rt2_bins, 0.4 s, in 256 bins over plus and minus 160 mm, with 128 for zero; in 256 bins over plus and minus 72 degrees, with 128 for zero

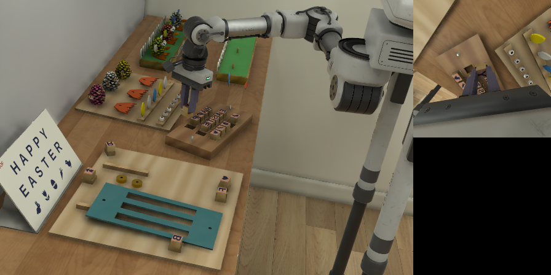R 653 -190 902, 0 0 -100, 85 -53 0, 20. Base. Camera 466 1363 1661, 7 -88 -48, -98 -15 13

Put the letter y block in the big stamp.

0 120 116 105 128 128 148 232 128 128 128
